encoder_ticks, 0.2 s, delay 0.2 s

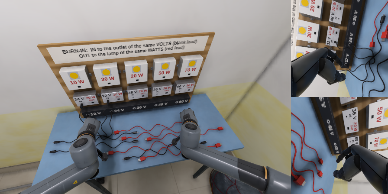R joints 17 51 -60 111 -23 -73 52, 536 -231 131, 32 -58 -75, 94 28 19, 14, tips 17 25 124, 25 67 125, 6 44 75, -13 40 67. L joints -11 54 -41 129 -32 -72 45, 444 287 166, 29 59 -76, -96 21 -20, 14, tips 17 -25 124, 25 -68 125, 6 -44 75, -13 -40 67. Torso joints 819. Base. Camera 130 3 725, 70 2 -72, 3 -100 0
2246,2634,1365,3313,1784,1216,2644,14,17,25,124,25,67,125,6,44,75,-13,40,67,1924,2667,1586,3513,1679,1229,2560,14,17,-25,124,25,-68,125,6,-44,75,-13,-40,67,819,0,0,2048

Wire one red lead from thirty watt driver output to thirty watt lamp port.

2295,2546,1364,3141,1797,1219,2689,14,16,25,123,25,68,125,6,44,75,-13,41,66,2097,2372,1466,3277,1597,992,2597,14,17,-25,124,25,-68,125,6,-44,75,-13,-40,67,819,0,0,2048
